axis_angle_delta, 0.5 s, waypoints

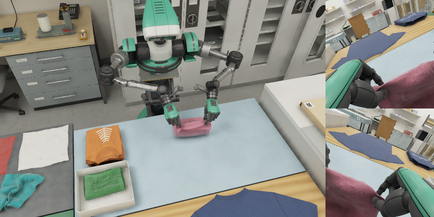R 605 23 924, 27 31 -91, 96 1 28, 0, tips 19 39 123, 16 59 124, 6 45 63, -10 43 56, -22 42 51. L 610 178 923, 27 -29 -92, -96 -2 -28, 0, tips 18 -39 123, 18 -57 125, 6 -45 62, -10 -43 56, -22 -42 51. Base. Camera 1577 -233 2077, -69 11 -71, 17 99 -1

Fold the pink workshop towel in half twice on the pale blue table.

right position: -3.8 0.2 -1.3; rotation: -0.04 -1.00 -0.01 5.9; thumb: -0.1 1.3 -0.5; index: 0.2 -1.4 -0.6; middle: 0.0 0.0 0.1; ring: 0.0 0.0 0.0; little: 0.0 0.0 0.0
left position: -3.7 0.2 -1.3; rotation: 0.07 -1.00 0.02 6.0; thumb: -0.1 -1.5 -0.6; index: 0.2 1.7 -0.7; middle: 0.0 0.0 0.0; ring: -0.1 0.0 0.1; little: 0.1 0.0 0.1
base: 0.0 0.0 0.0
